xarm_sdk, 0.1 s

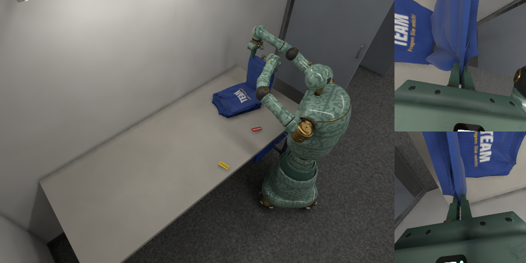R 635 -338 1141, 8 -2 -100, 41 91 2, 5. L 444 -239 1137, 11 -57 -82, -53 -73 44, 7. Base. Camera 65 1343 2342, 35 -53 -77, -85 -53 -3
right.set_servo_cartesian([635.5, -338.1, 1140.9, 178.9, 4.6, 155.5])
right.set_gripper_position(41)
left.set_servo_cartesian([444.0, -239.4, 1136.6, 151.9, -22.4, -24.5])
left.set_gripper_position(53)
base.move(0.0, 0.0, 0.0)

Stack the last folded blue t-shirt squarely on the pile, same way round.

right.set_servo_cartesian([641.6, -332.9, 1129.1, 179.0, 4.7, 155.7])
right.set_gripper_position(0)
left.set_servo_cartesian([450.6, -235.7, 1125.2, 153.0, -21.8, -23.9])
left.set_gripper_position(39)
